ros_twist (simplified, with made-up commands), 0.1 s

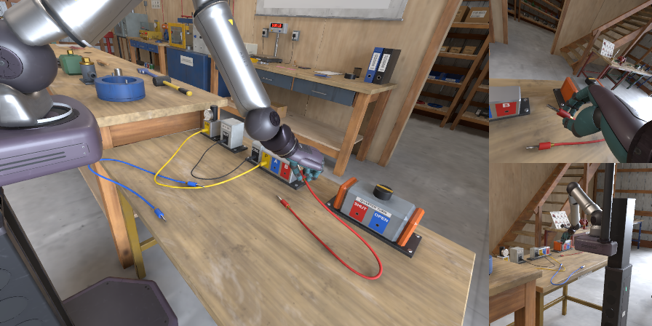R 572 -322 120, 30 6 -95, 75 -63 20, 8, tips 15 35 124, 25 58 125, 7 57 126, -10 41 57, -21 40 52. Base. Camera 53 -588 460, 62 61 -49, 73 -68 9

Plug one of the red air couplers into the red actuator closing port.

twist: {linear: {x: -0.064, y: -0.138, z: 0.012}, angular: {x: 0.34, y: -0.50, z: -0.87}}
gripper: {position: 0.000}
thumb: {thumb_x: 0.000, thumb_y: 0.000, thumb_z: 0.000}
index: {index_x: 0.000, index_y: 0.000, index_z: 0.000}
middle: {middle_x: 0.000, middle_y: 0.000, middle_z: 0.000}
ring: {ring_x: 0.000, ring_y: 0.000, ring_z: 0.000}
little: {little_x: -0.004, little_y: 0.009, little_z: -0.008}
cmd_vel: {linear: {x: 0.000, y: 0.000}, angular: {z: 0.00}}
